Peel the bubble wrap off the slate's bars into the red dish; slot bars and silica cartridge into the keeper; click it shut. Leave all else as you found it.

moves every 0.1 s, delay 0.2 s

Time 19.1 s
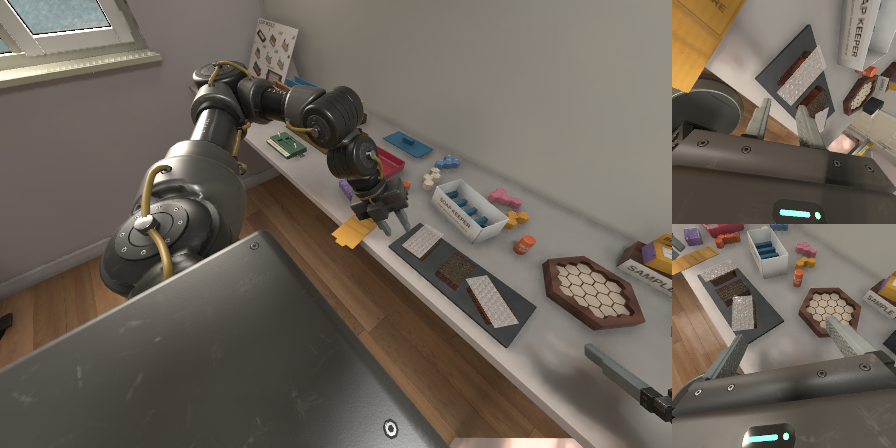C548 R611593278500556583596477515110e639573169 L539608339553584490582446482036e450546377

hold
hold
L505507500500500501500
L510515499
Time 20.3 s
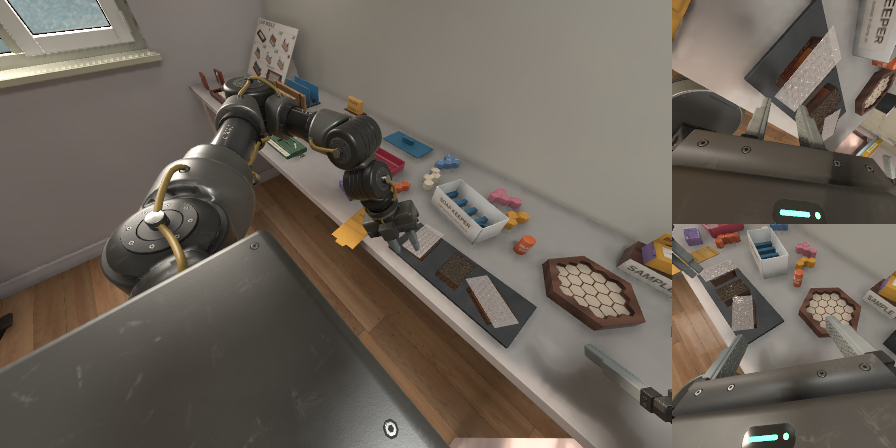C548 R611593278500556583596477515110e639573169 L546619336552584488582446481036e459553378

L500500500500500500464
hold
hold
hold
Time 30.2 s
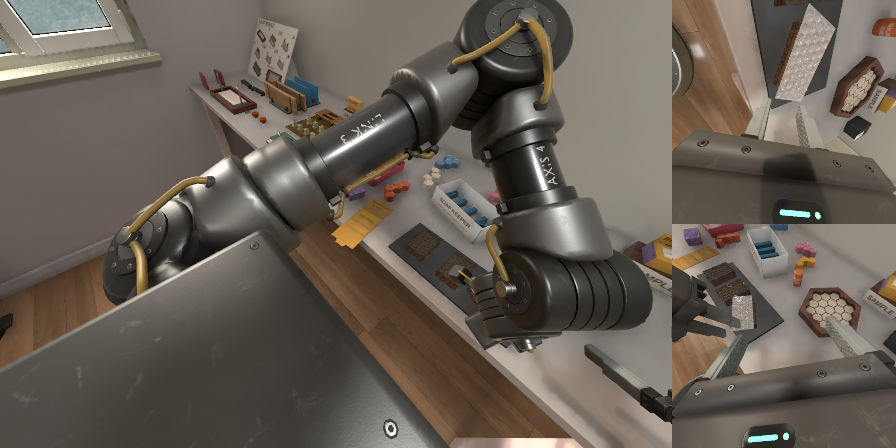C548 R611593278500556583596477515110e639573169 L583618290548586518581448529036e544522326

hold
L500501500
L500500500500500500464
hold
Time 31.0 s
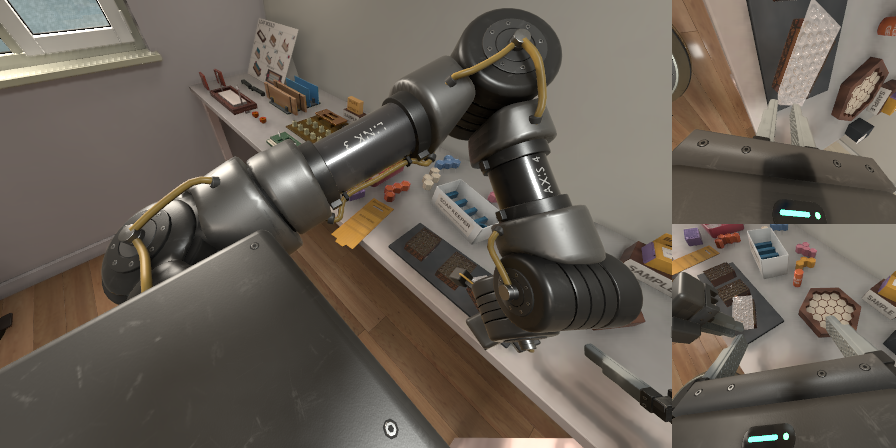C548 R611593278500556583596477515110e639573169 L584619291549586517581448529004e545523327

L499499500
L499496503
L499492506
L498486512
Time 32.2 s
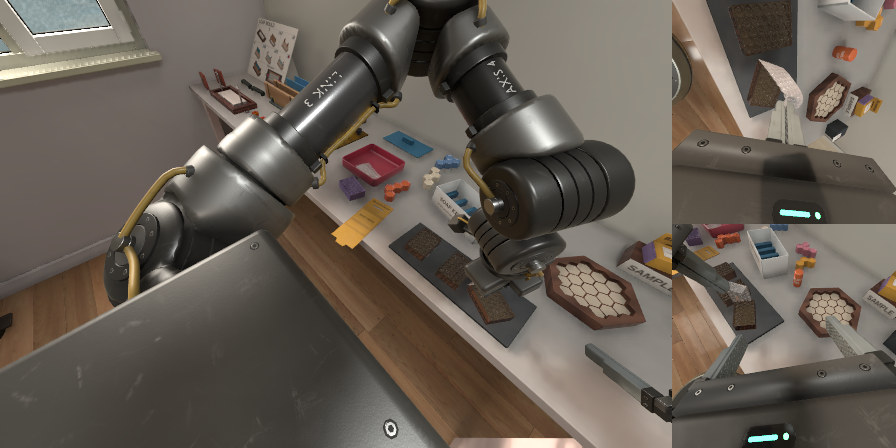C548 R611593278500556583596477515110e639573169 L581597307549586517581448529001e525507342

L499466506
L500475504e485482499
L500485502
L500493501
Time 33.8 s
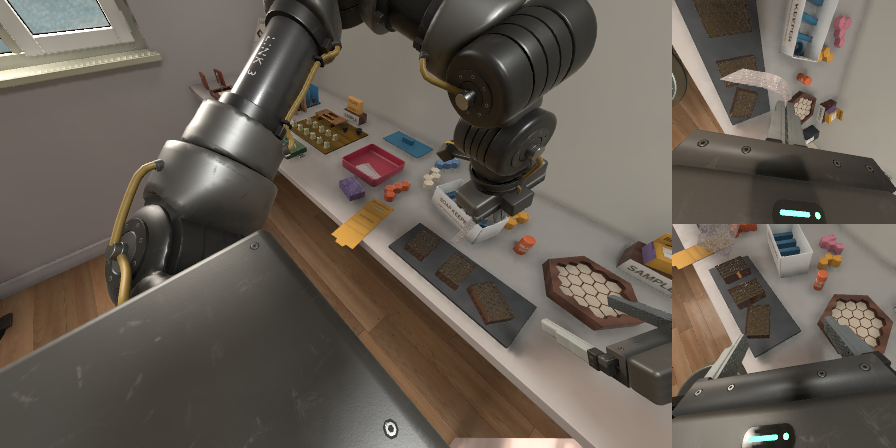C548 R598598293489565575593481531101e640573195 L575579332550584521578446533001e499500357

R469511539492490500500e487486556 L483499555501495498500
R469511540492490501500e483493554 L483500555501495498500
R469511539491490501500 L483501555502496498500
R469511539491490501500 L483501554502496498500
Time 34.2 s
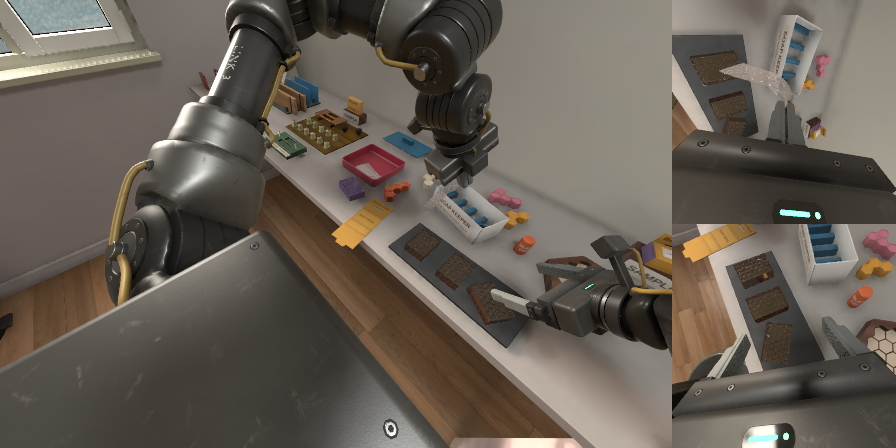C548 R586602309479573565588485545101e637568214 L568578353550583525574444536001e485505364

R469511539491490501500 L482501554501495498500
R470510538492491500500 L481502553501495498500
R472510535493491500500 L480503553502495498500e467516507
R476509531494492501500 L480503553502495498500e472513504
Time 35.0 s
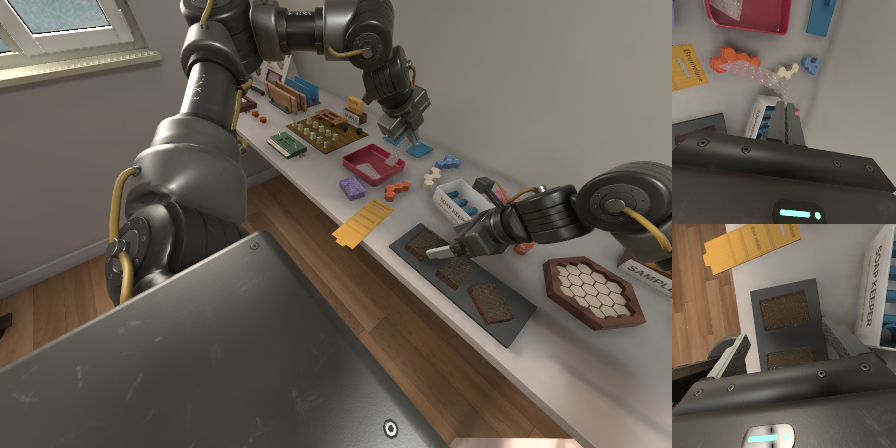C548 R564611337464584540574500567101e612559254 L551580401551579534566438544001e455522373

L479511549501495497500e485512501
L479514547501496498500
L483520538502496499500
L488529525501497499500
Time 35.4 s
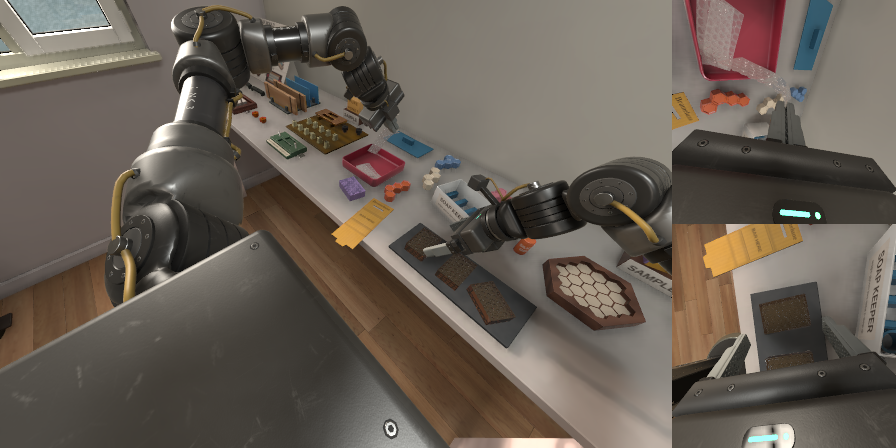C548 R563611338464584540574500568101e611559255 L542585423551576539561436547001e448528374

L495536510
L500540500
L504539494
L505536492
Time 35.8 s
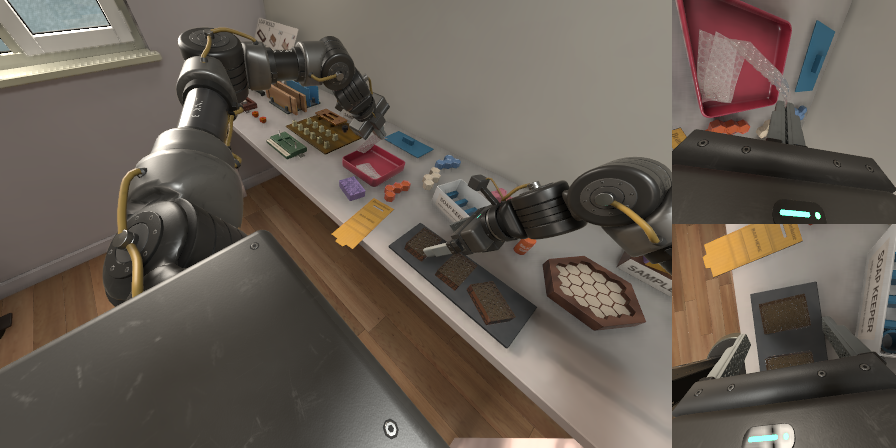C548 R563611338464584540574500567101e611559255 L539600429551576541559435548001e448536376

L504533492e504511502
L503530493
L503521495
L502513497500500500540
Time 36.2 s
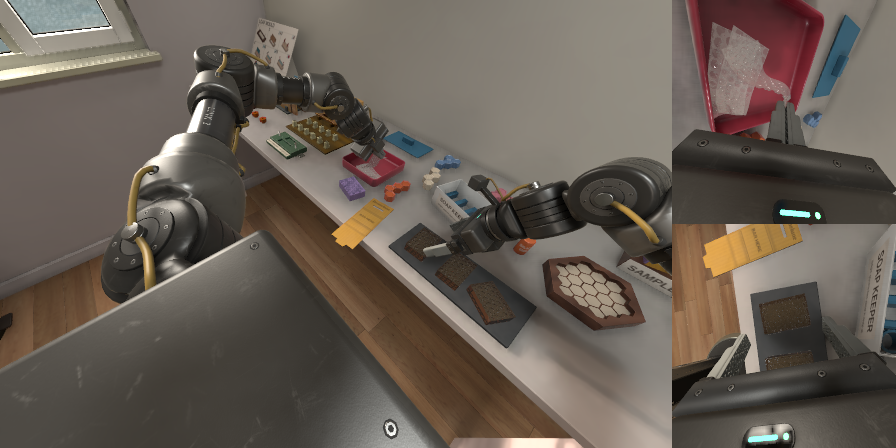C548 R563611338464584540574500567101e611560255 L540615426551576541559435548001e450541377

L501505499500500500540
L500501499500500500536
hold
hold
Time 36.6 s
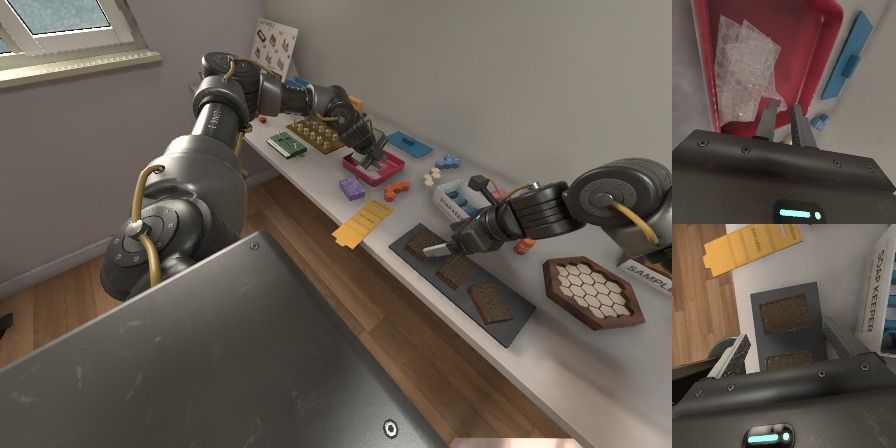C548 R563611338464584540574500567101e611560255 L541618426551576541559435548035e451543377

hold
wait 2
R498506502
R496514505
R494520508
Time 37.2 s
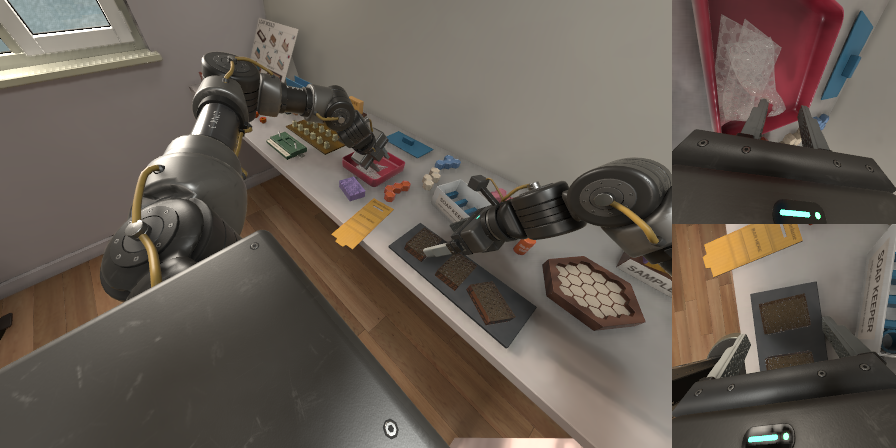C548 R563611338464584540574500567101e611560255 L541618425551576541559435548042e451543377

R493521510
R492519509
R493516507
R496510504
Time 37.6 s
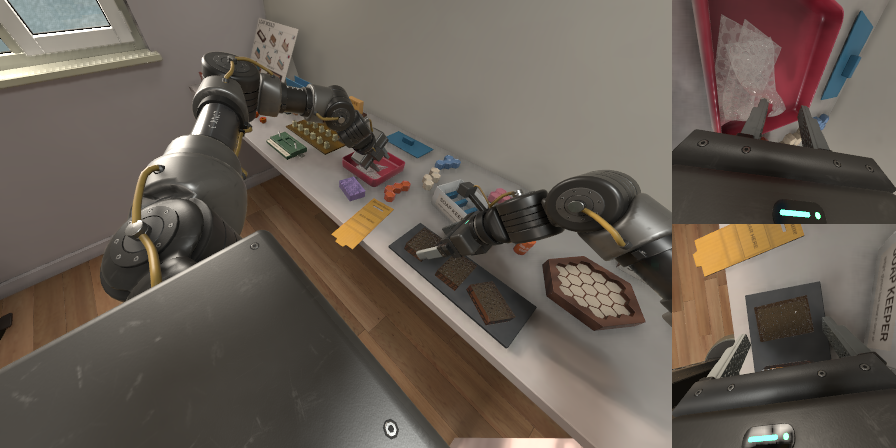C548 R560619341464584539574500568101e606564258 L541618425551576541559435548042e451543377

R498506502
hold
hold
R500500500500499500475
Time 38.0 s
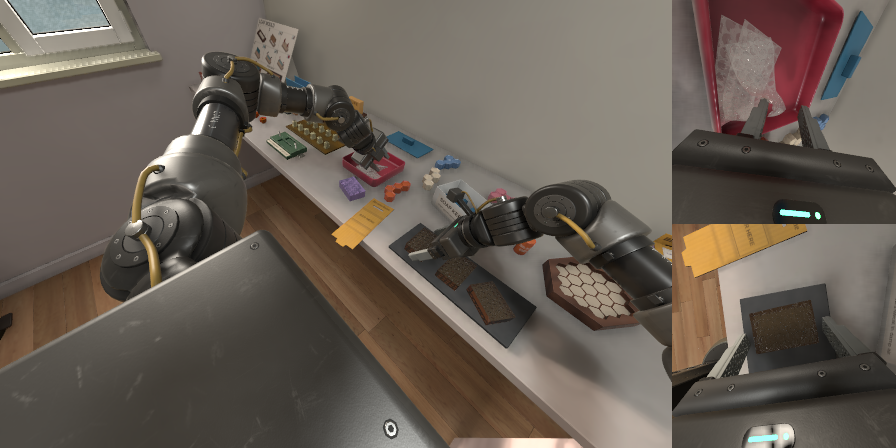C548 R559623343464584540574500568101e605566258 L541618426551576541559435548042e451543377

hold
hold
hold
R500498500 L500499500
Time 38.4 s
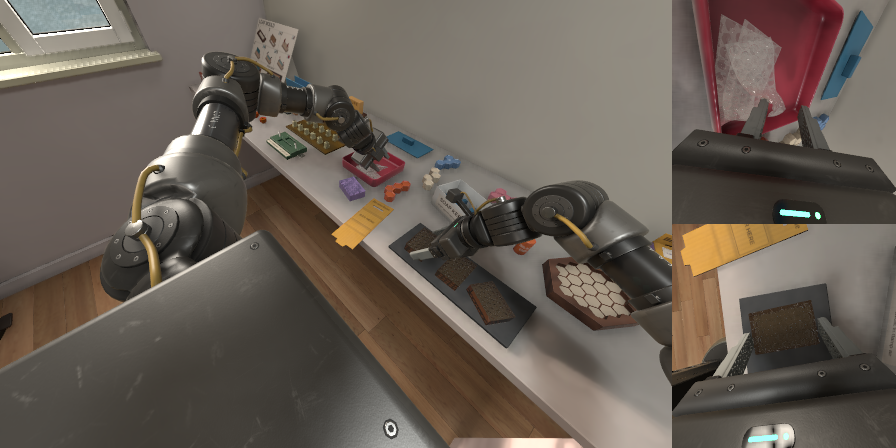C548 R559624343463584539573500568080e605566259 L541618426551576541559435548042e451543377

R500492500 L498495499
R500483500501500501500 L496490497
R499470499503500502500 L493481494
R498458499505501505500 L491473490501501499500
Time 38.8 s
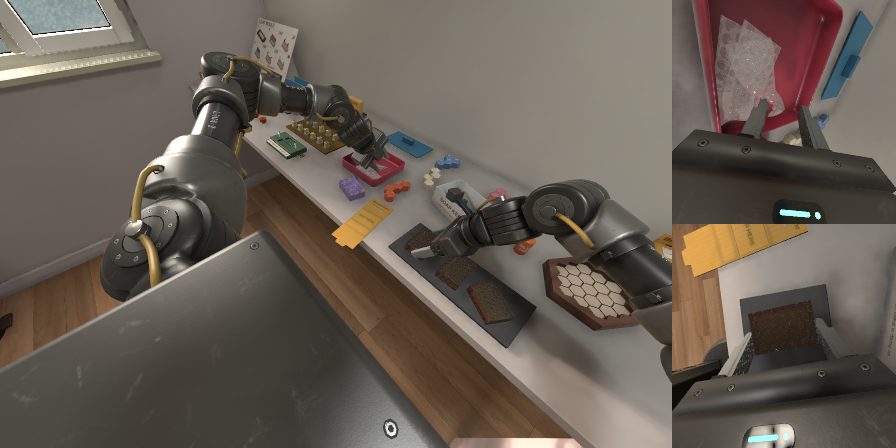C548 R559622343463584539573500568080e605564259 L540617425551576541559435548042e449542377

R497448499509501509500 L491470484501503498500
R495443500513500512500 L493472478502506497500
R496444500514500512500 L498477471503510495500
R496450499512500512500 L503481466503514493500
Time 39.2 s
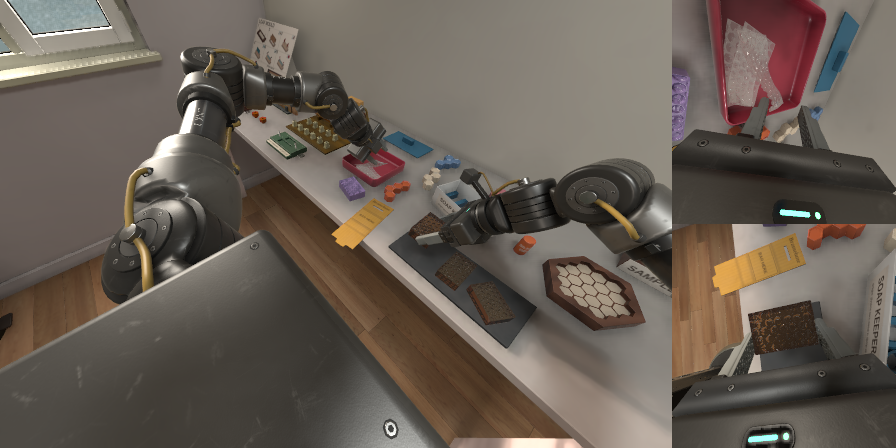C548 R558603343456576548574500567080e612560253 L537606420554574540559433545042e440540374

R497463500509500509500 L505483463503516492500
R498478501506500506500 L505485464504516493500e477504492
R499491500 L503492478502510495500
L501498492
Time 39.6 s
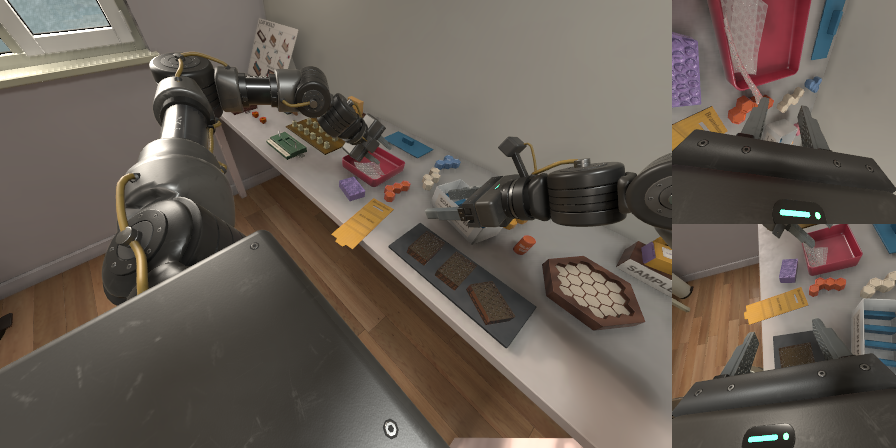C548 R556585343447562558574500567076e616561249 L537599408566567533560426532042e431542372

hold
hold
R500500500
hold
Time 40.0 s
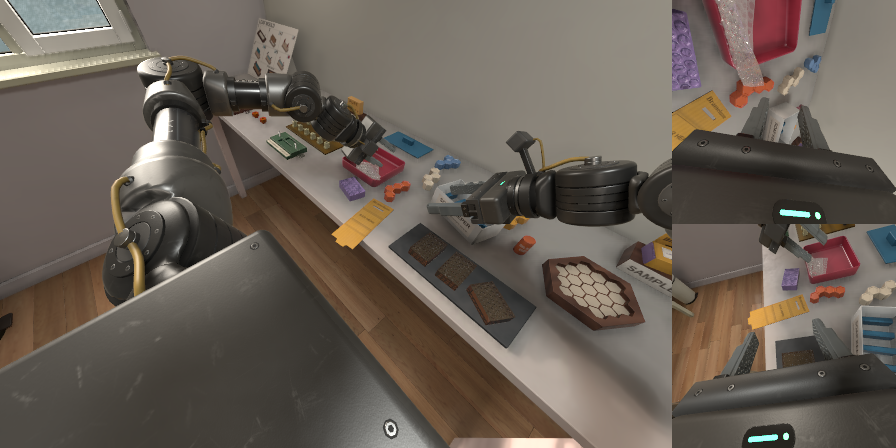C548 R556583343446559559574501567076e617561248 L538597402572564528559423525042e428542371

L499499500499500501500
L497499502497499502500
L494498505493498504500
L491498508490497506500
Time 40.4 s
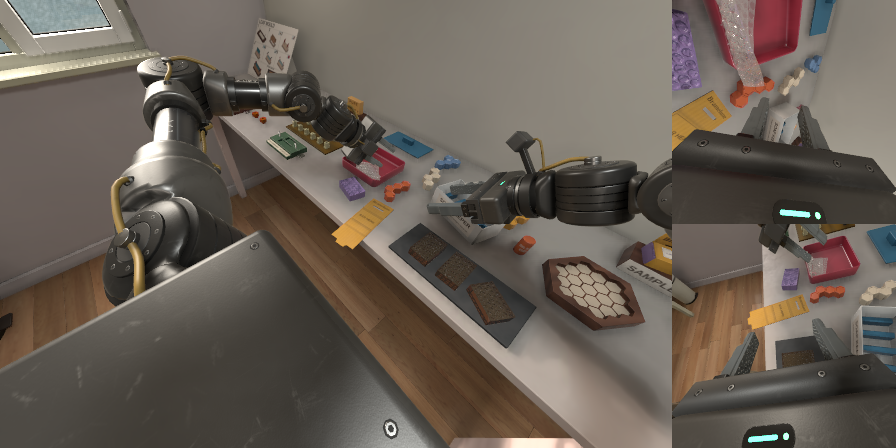C548 R556583343446559559574501567076e617561249 L538597402571564528559424525042e428542371

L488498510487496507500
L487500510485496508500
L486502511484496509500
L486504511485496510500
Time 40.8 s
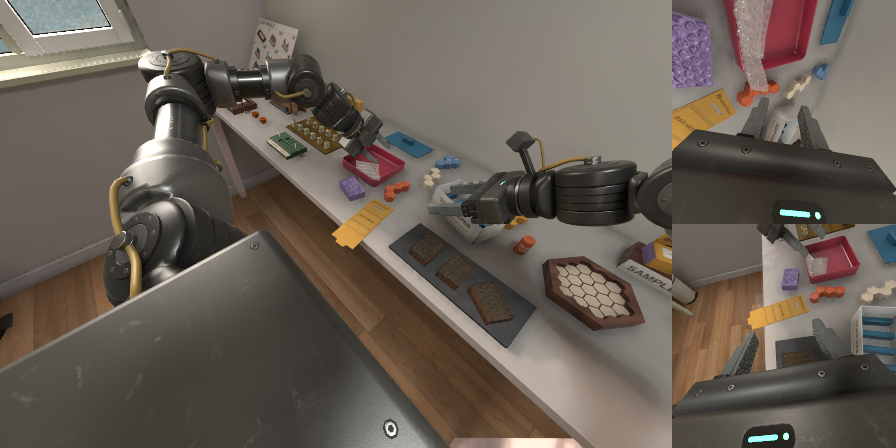C548 R556583343446559559574501567076e617561249 L534596405565573521563432538042e430540371

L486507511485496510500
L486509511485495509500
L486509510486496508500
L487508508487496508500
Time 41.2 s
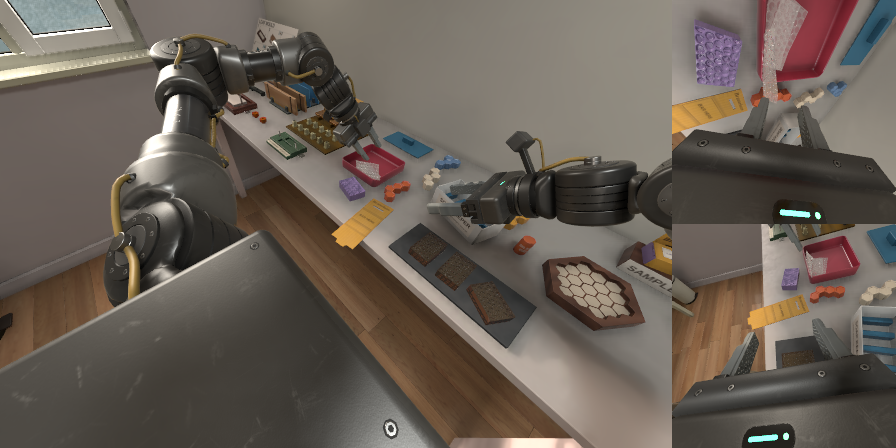C548 R556583343446559559574501567076e617561249 L528598410552585504568455557042e440535374

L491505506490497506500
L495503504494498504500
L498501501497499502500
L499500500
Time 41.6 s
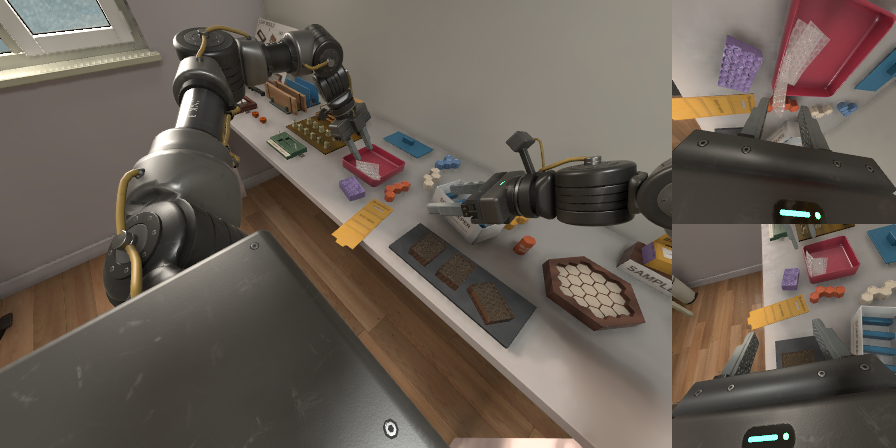C548 R556583343446559559574501567076e617561248 L523601413545589493569471567042e447533375

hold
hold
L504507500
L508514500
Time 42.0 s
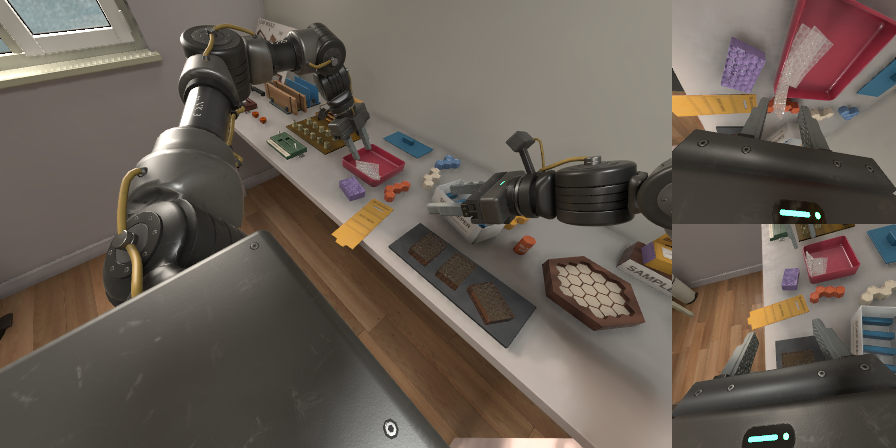C548 R556583343446559559574501567076e617561249 L522602414543590490569474568042e449533375

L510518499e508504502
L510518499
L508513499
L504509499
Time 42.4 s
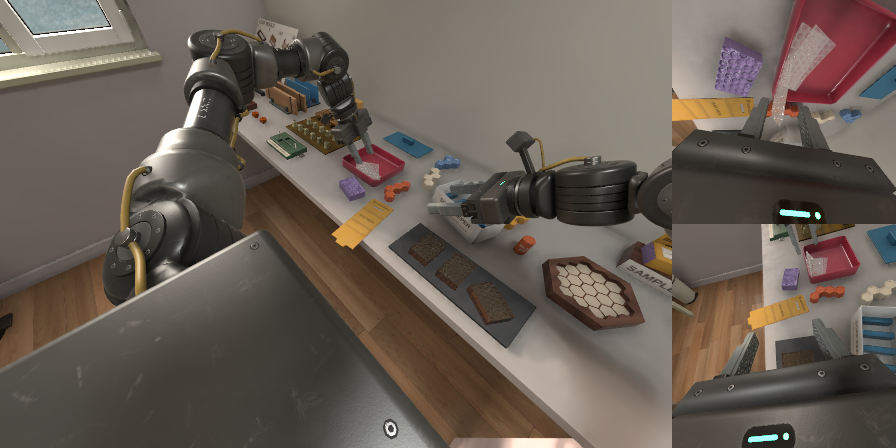C548 R556583343446559559574501567076e617561248 L526608414543590490569474568042e452535376

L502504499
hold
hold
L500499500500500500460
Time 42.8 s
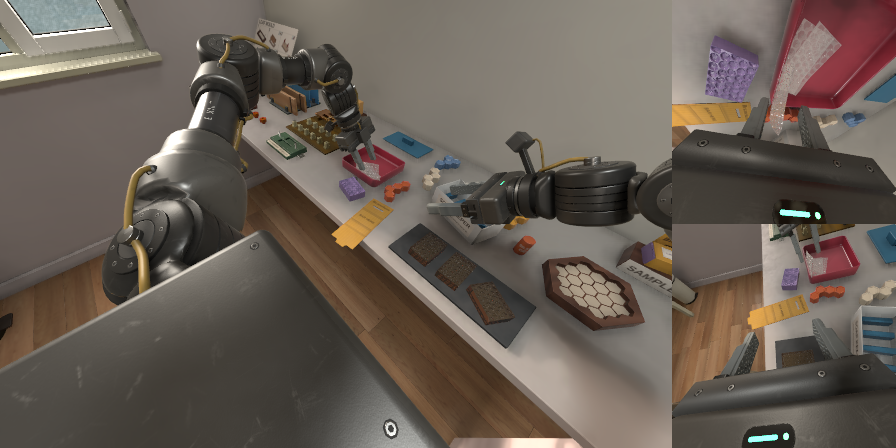C548 R556583343446559559574501567076e617561248 L527611414543590490569474568042e453536376

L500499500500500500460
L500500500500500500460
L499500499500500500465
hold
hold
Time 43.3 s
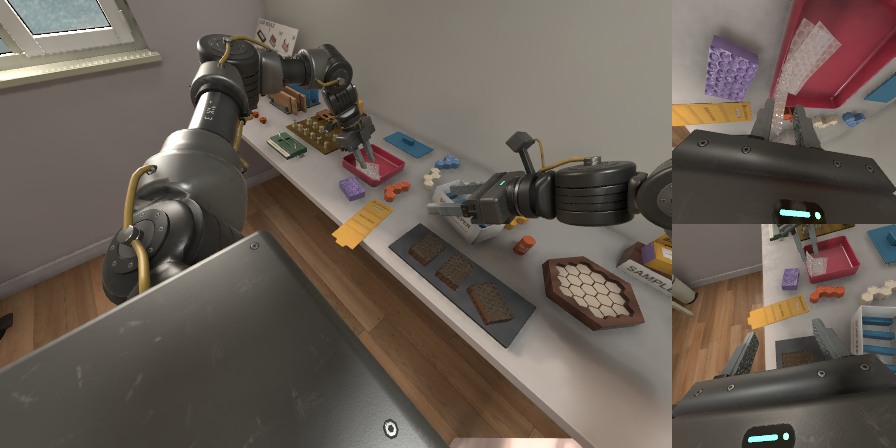C548 R556583343446559559574501567076e617561248 L527611414543590490569474568020e453536376

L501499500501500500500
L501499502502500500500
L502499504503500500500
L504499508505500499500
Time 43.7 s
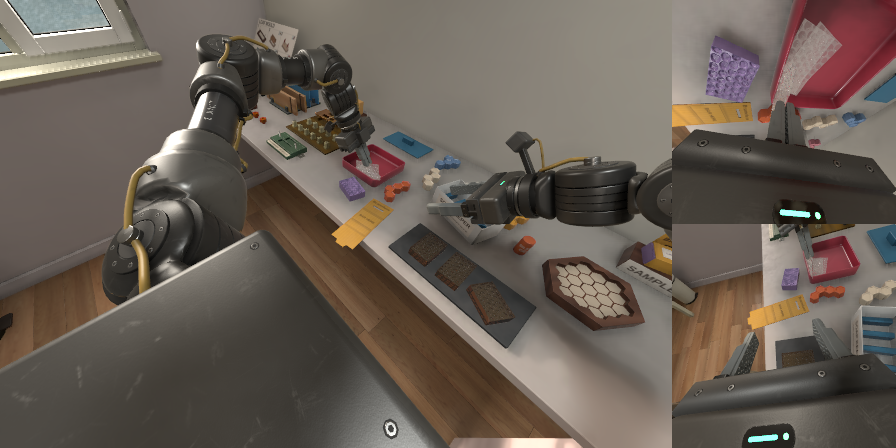C548 R556583343446559559574501567076e617561248 L527611413543590491569474568001e452536376

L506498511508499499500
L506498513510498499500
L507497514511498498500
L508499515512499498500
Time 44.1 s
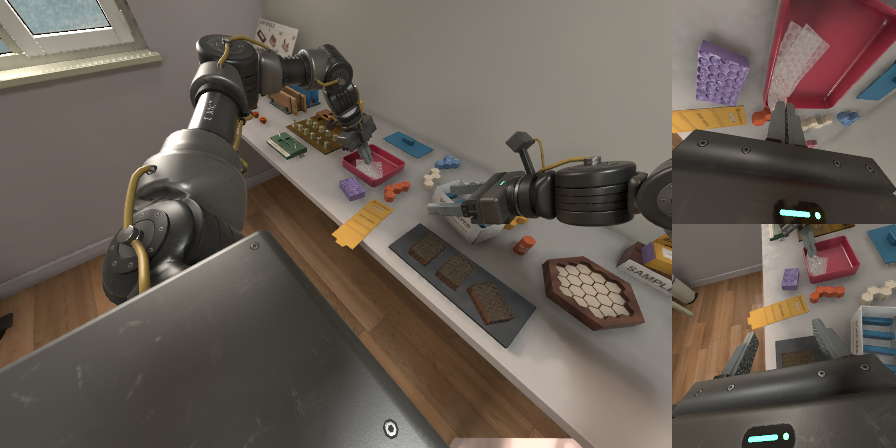C548 R556583343446559559574501567076e617561248 L529611417544590500568467566001e452536376

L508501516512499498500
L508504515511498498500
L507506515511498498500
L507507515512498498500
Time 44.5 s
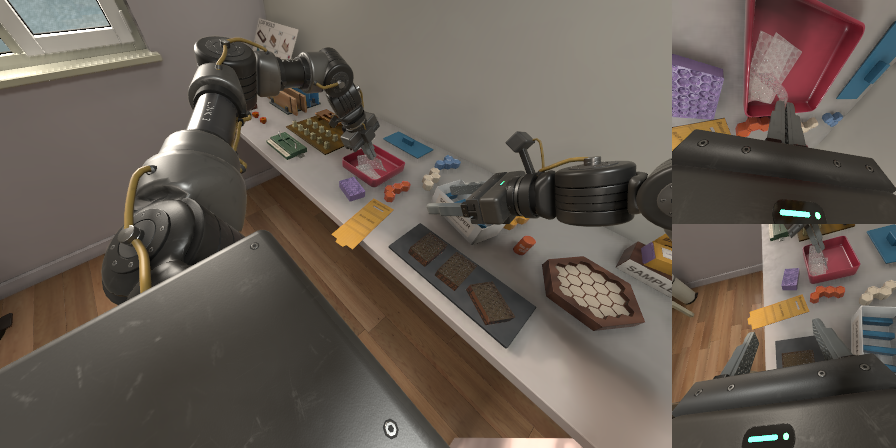C548 R556583343446559559574501567076e617561248 L532611424546587515565455561001e451538377

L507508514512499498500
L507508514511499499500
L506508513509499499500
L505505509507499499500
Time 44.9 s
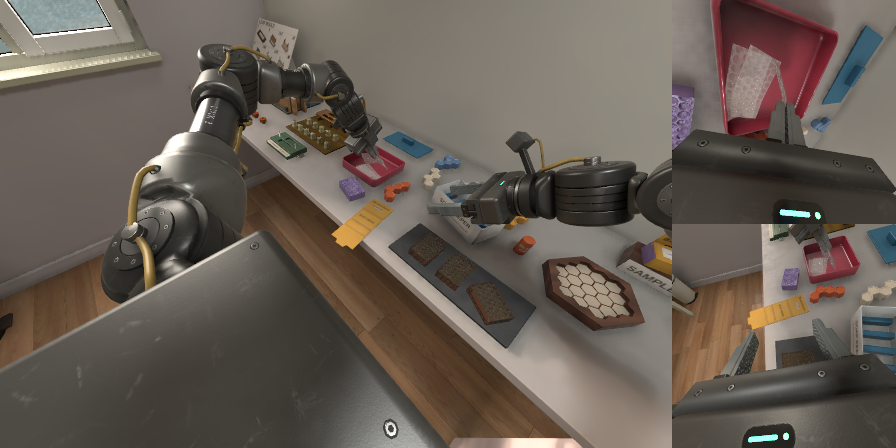C548 R556583343446559559574501567076e617561248 L535613430548583529563445554001e451540377

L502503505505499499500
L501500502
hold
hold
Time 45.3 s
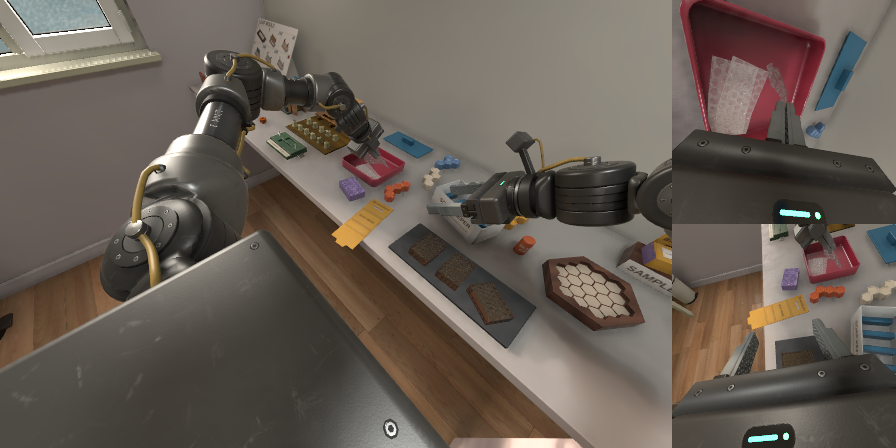C548 R556583343446559559574501567076e617561248 L537616434548579539562439549001e452542377

hold
R502504498499500499500
R503510496497501497500
R506520494494501495500
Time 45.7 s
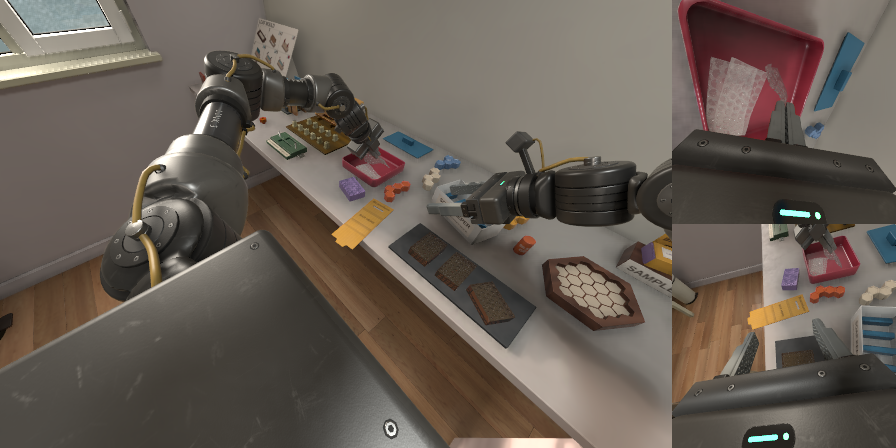C548 R556584343446560559574501567076e617561248 L537616434548579539562438549001e452542377

R509529491492501493500
R513536489490502491500 L500501500
R514540487488503490525 L500502500
R513538488488502490500 L500504499
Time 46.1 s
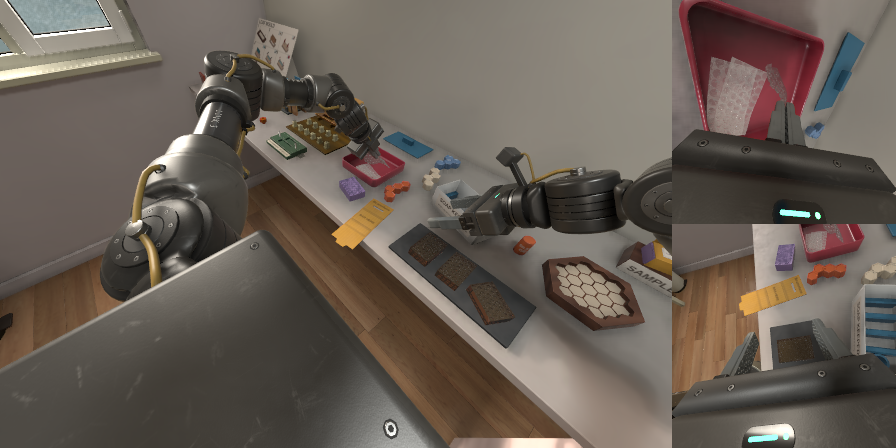C548 R559593340452569554575501566076e617561249 L537616434548579539562438549001e452542377

R511533489490502491500 L500506499
R508523492493501493500 L500505500
R505515495496501496500 L501503500500500500540
L501501500500500500540
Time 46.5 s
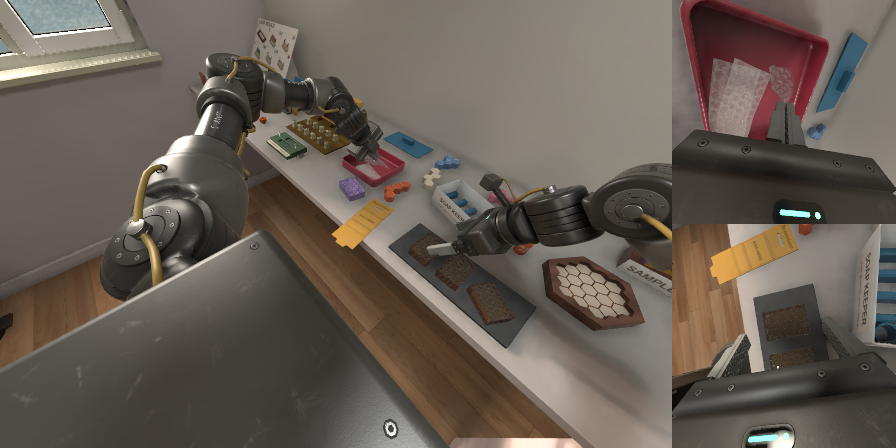C548 R565610335465583543577500563101e615560251 L537618434548579538562439549001e453544377

R501502498 L500500499501500500540
L500499499501500500540
L499499500500500500531
hold
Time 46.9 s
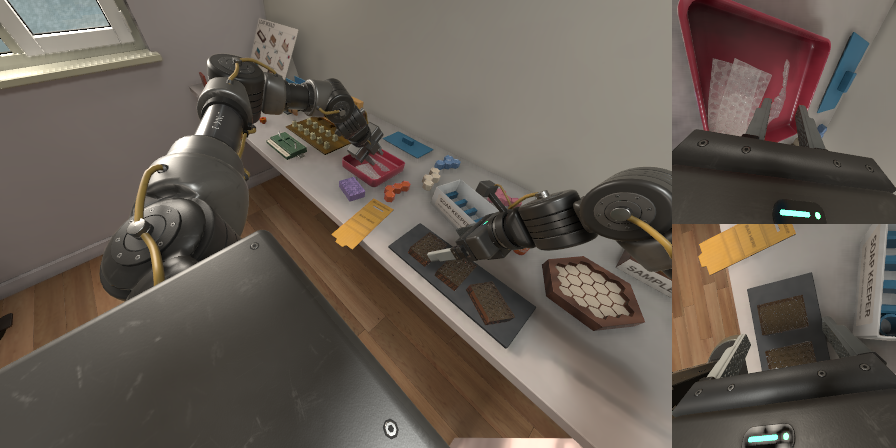C548 R566611334466584542578500563101e615561251 L537619434548579539562438549049e452544377

L500500500
hold
hold
hold
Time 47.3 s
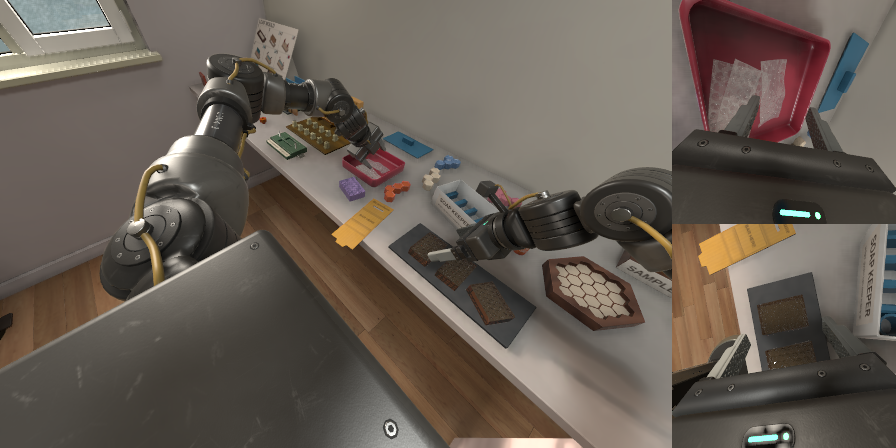C548 R566611334466584542578500563101e615561251 L537619434548579539562438549066e453544377

hold
R498507503499500500500
R496514506
R493520508
R492522509500499500500
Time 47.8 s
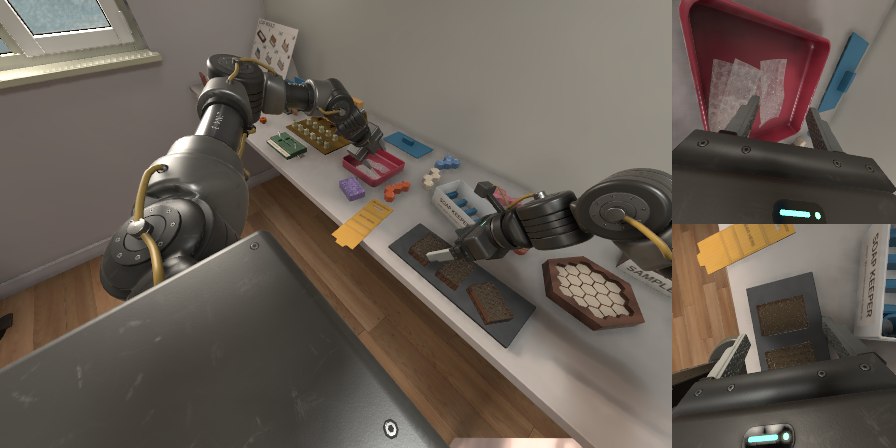C548 R565614336466584541578501563101e613562252 L537619434548579539562438549066e453544377

R493520508
R495515506
R496509504
R498506503
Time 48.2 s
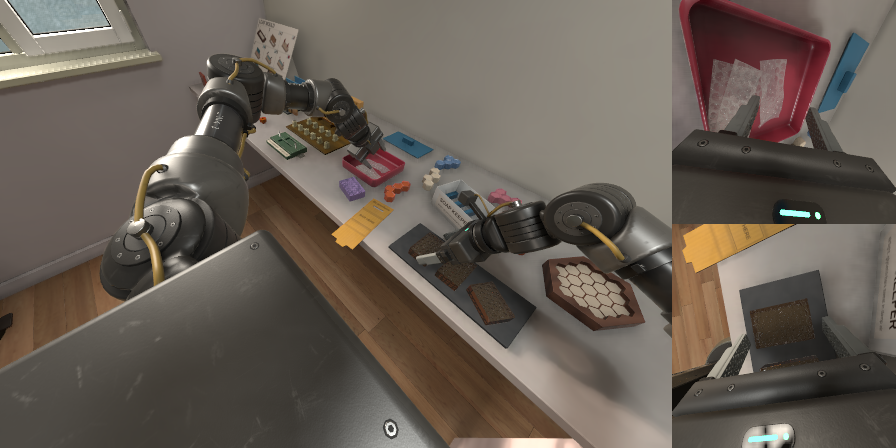C548 R562622339465584541577501564101e609566255 L537619434548579539562438549066e453544377

R499503501
hold
hold
R500499500500500500476
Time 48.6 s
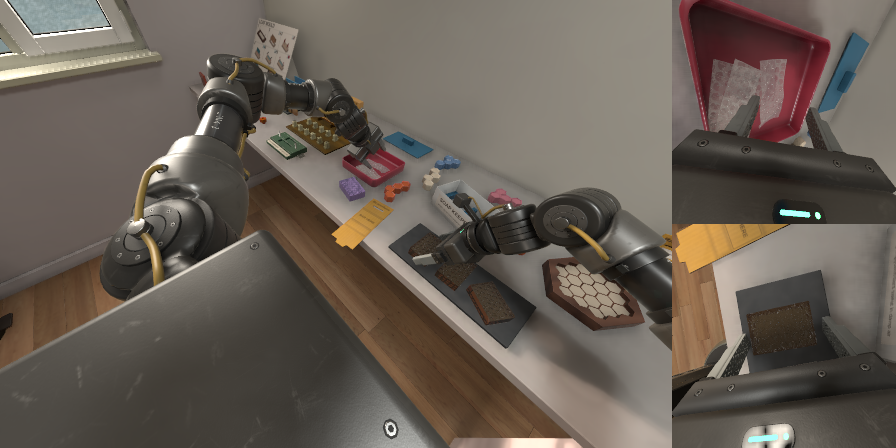C548 R561624340465584541577501564101e608567255 L537619434548579539562438549066e453544377

hold
hold
hold
hold
hold
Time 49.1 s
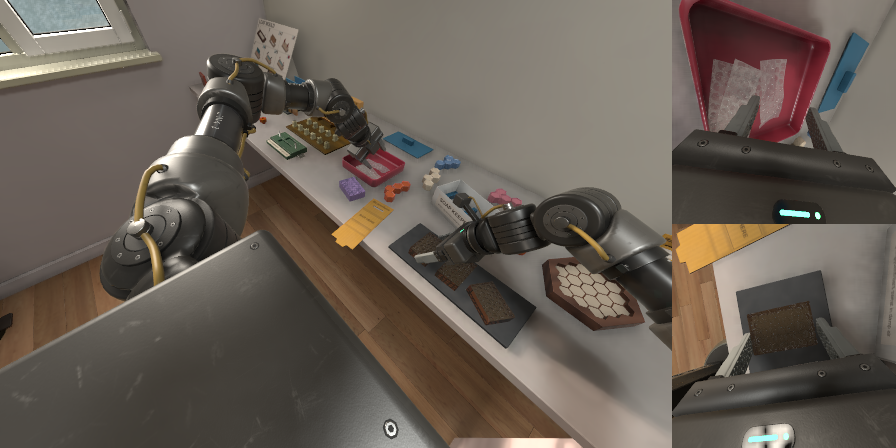C548 R561624340465584541577501564080e608567255 L537619434548579539562438549066e453544377

R500499500500500500496 L500499500
R500493500 L500494500e499494499
R499484500501500500500 L500487499e499491499
R498470500503500502500 L500477498500500499500e495488498
R497457501505499505500 L500470495500502499500
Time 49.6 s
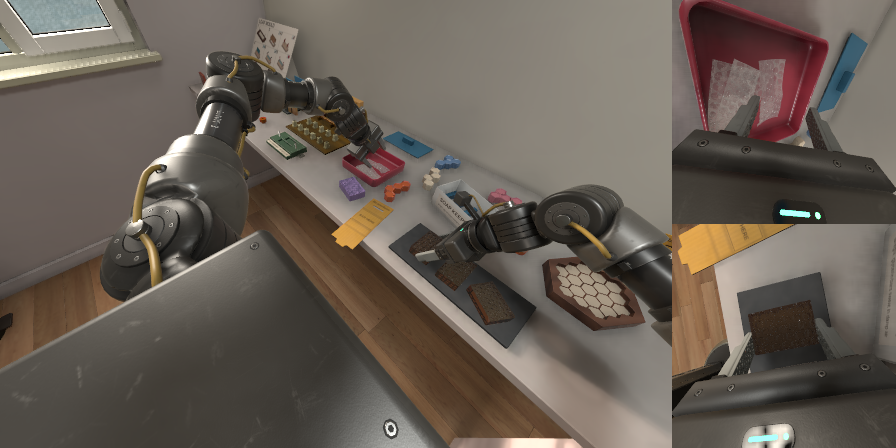C548 R561622340466584541577501564080e608566255 L537617434548579539562438549066e452543377

R494448503509498508500 L501470486501505497500
R492444505513498511500 L503474476502508495500
R491445505514498512500 L503480466503512494500
R492451504513498511500 L504483459504515492476
